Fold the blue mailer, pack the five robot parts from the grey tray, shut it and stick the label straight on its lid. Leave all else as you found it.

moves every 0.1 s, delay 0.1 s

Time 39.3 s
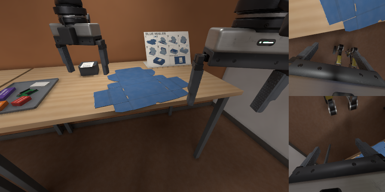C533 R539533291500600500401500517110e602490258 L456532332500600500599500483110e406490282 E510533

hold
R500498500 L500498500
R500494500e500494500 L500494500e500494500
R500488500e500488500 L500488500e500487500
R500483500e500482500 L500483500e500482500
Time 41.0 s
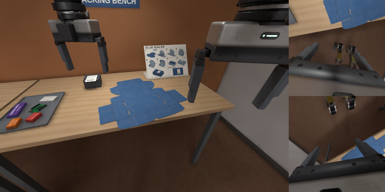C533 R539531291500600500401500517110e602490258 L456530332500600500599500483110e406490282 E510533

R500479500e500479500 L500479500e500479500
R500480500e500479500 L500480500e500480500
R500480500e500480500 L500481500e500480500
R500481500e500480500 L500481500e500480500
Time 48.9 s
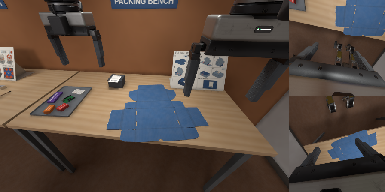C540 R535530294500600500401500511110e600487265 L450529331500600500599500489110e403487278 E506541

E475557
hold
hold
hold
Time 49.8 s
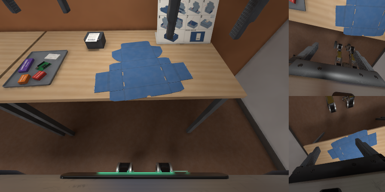C554 R527525301500600500400500500110e595482280 L439526330497600503600503495105e398483272 E500555

L497550533511526514500e504511515
L497549533512526514486e504510514
L498548533513525514500e504514516
L499548534512525514485e501522519
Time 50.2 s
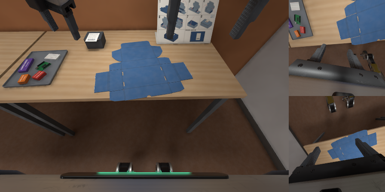C554 R527525301500600500400500500110e595482279 L438547344481595524588527462067e399488278 E500555

L499549535512526514500e500527519
L500548534513526514486e499531518
L500547534513526514500e500532517
L500547534513526514485e499535515
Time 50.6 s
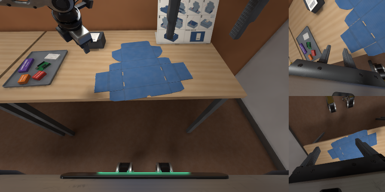C554 R527525301500600500400500500110e595482279 L437568359476584548561552440038e400500286 E500555

L500547534512526514500e500539514
L501547534512525514486e502542513
L502547533512524513500e505540512
L502546531511521511492e506542510
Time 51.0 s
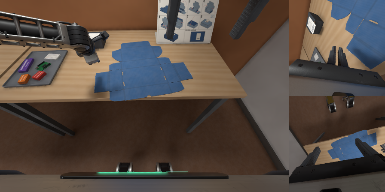C554 R527524301500600500400500500110e595482279 L438588373481570569524572435008e401517292 E500555

L501540526507513507500e508536509
L500532519
L501517511
hold
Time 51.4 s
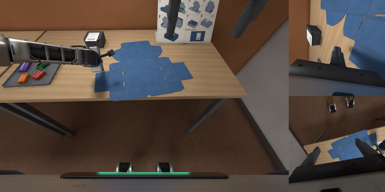C554 R527524301500600500400500500110e595482279 L438601382485564575512577437000e405527295 E500555

hold
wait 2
R498501500499501501500
R494502498497503504500
R487504497493507507500
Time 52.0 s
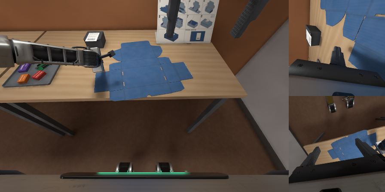C554 R527524301498600499400499501110e595482280 L438601382486564575512577437000e405528295 E500555

R480505496489512511500e499504506 L500501500
R472506496485516514500e499505507
R466504496481521517500e499509509
R461500498477526519500e499514511
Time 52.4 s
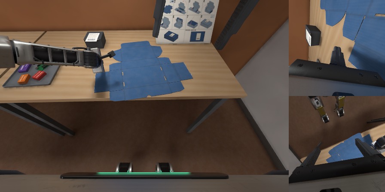C554 R517527299479596483404483522110e594485283 L438602382485564575513577437000e405528296 E500555

R456495502472530520500e499516513
R453490510466535520500e498518514
R453485521460540520500e498520514
R455483535455544519500e499523513
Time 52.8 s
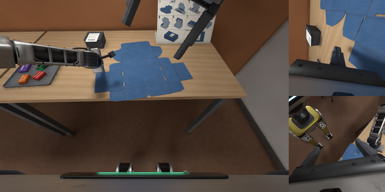C554 R498524302441572464433481572110e594493289 L438602382485564575513577437000e405528296 E500555

R461483551450546518500e499525513
R470488568445548517500e499527513
R483498583441549517500e499528512
R497514594437549516500e499531511
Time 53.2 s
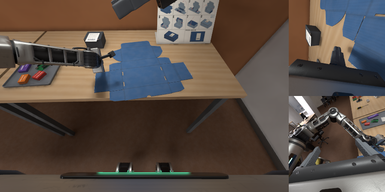C554 R483518326406528480492540591110e592504294 L438602382485564575513577437000e405528296 E500555

R512531600437549516500e498531510
R527537602449548517500e498530508
R541534600468547514500e499531506
R554535593480545508500e499529504
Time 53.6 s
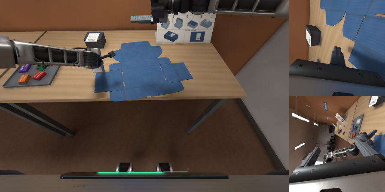C554 R490530368407509536519595526110e591516298 L438602382486564575512577437000e405528295 E500555

R564542581484542503500
R569551566484539499500
R570557550482535496500e499528500
R566561533480530495500e498525500 L500500500
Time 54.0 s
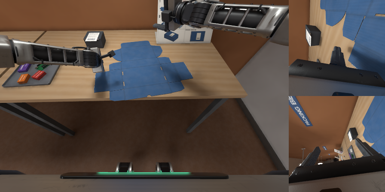C554 R517549400442521579521597489110e590527299 L438601382485564575512577437000e405528295 E500555

R560564518479525495500e498524499
R553560508481521496500e498522499
R544553500482517496500e499518497
R535544495484513497500e498514499
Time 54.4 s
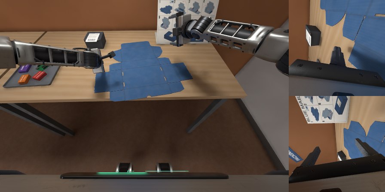C554 R541576407473548583517588455110e590536298 L438602382486564575512577437000e405528296 E500555

R526536492487510498500e499510499
R518526493490507498500e498507500
R511515495494504499500
R504506498
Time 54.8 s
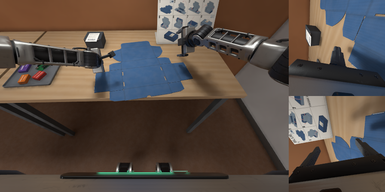C554 R551589404485563576512577438110e589540298 L438602382485564575512577437000e405528295 E500555

hold
hold
hold
R499511500499500499460 L501507500495500499500
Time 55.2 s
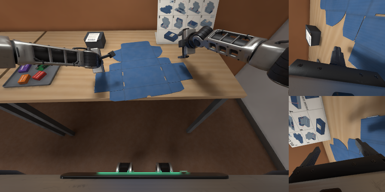C554 R552590404485564576512577437110e589540298 L438602382485564575513577437000e405528296 E500555

R498522500499500499460 L502515499490500498500
R497529500500500500460 L503518499488500498500
R496528500500500500460 L504517499487500498500
R496527500500500500460 L504516500488500498500
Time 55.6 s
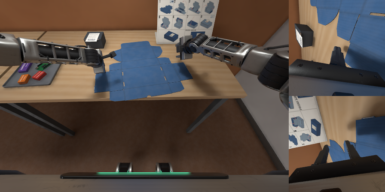C554 R551601404486565575512576437030e585545299 L439609382487576564515565425000e409528298 E500555

R496527500500499500470 L503516501488500498500
R497528501 L502516502488500497500
R496526502 L503514504488500497500
R496520502 L502511506489500498500
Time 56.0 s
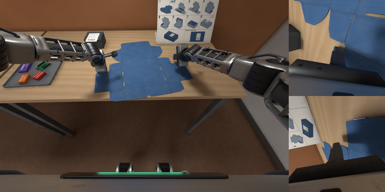C554 R549613404485565575513576437000e579551299 L440615383490586549517550415000e415532301 E500555

R496513502 L502507507491500499500
R497506501 L503503505495500499500
R495502501 L505503502
R491502500 L508503502
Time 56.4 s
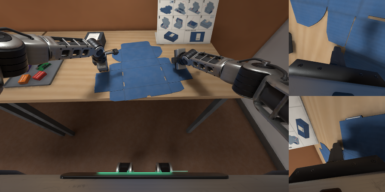C554 R548616405486564575513576437000e575553300 L441617385491591542518543411000e420535303 E500555

R488502498 L512503502
R492503492498501500500 L511503499500502499500
R494503485495501500500 L509503494500503499500
R494503478493501500500 L508503488500504499500e492492498
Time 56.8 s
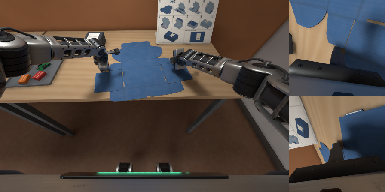C554 R547616402488566574512575435000e577553299 L443617384491590542517543411000e421534303 E500555

R494503472491502500500 L508503484500504498500
R495503467489502500500e521491496 L508503481499504498500
R495503464488502500500 L508503479499505498500
R495503462488503500500 L509503478500506498500
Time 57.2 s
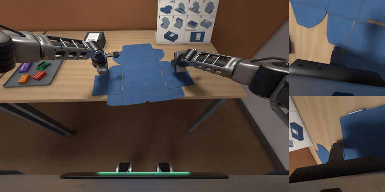C554 R548616390493576565510565425000e587549297 L443617377493590542512543410000e415530301 E500555

R495503462488503500500 L509503478500506498500
R495503462488502501500 L509503478499505499500e485501492
R495503463488502501500 L508503478499505499500e485504492
R495503465488502501500 L509503480499505498500e488500493
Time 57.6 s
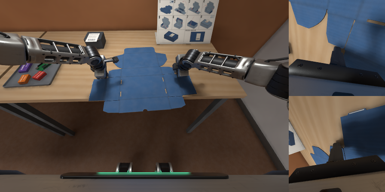C554 R549616376498584554506554416000e594547294 L444617368495590543507543410000e408529297 E500555

R494503469489502501500 L509503482499505498500
R494503474491502502500 L509503485500505498500
R494503479493501502500 L508503487
R493502486 L508503491
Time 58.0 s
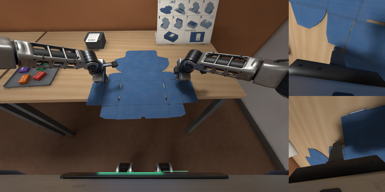C554 R550617365501590544502544410000e597546292 L444617363497590543503543410000e404529295 E500555

R493502494 L508503496499502498500
hold
hold
R494500498 L506501498
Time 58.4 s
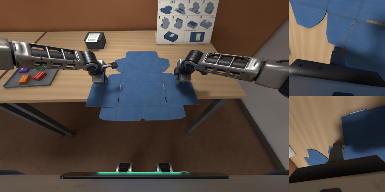C554 R550617364501590543502543410000e597546292 L444617362497590543503543410000e404528295 E500555

R496497498 L505498498
R495493499 L505494499
R495488500 L506489500
R493484500 L507485500
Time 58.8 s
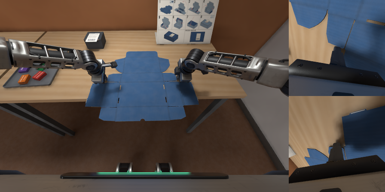C554 R550615364501591542503542409000e598545291 L444615362497591542502542409000e403527294 E500555

R492483500 L509483499
R489482500 L512482499
R487482500 L514482500
R484484500 L516484500
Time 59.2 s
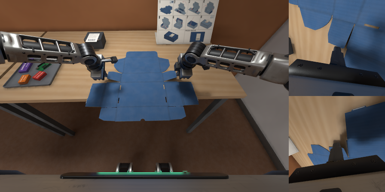C554 R547607364500591542503542409000e598542292 L447607362498591542502542409000e403524294 E500555

R486488499 L515487500
R502494500 L498495499
R520503500 L480503499e488497491
R526518501e512503491 L475518499
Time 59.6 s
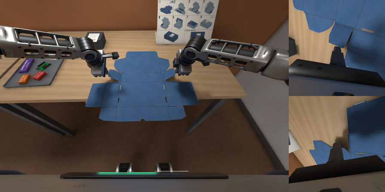C554 R548604364499591542503542409000e600540291 L446604361499591542502542409000e401521293 E500555

R519530500 L483529499
R509529500 L492530500
R500521500 L500521501
R491510500 L509510500
